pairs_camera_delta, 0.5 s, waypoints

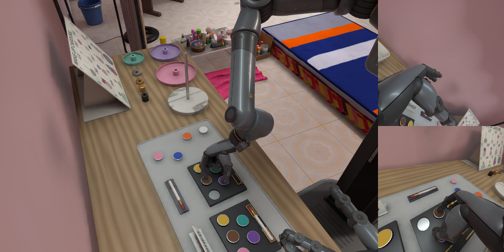R 81 155 851, -3 94 34, -85 -20 49, 23, tips 16 19 123, 26 74 125, 6 43 71, -13 42 62. L 206 148 456, -61 -59 53, 78 -56 28, 96, tips 17 13 122, 29 -106 124, 6 -107 125, -18 -107 121. Camera 1544, -4 -70 -71

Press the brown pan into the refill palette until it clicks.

R: position x=+3 y=+21 z=+21 grip=+1 thumb thumb_x=-1 thumb_y=+0 thumb_z=+0 index index_x=+0 index_y=+2 index_z=+0 middle middle_x=+0 middle_y=+1 middle_z=+4 ring ring_x=+0 ring_y=-1 ring_z=+3 | L: position x=+4 y=-3 z=+1
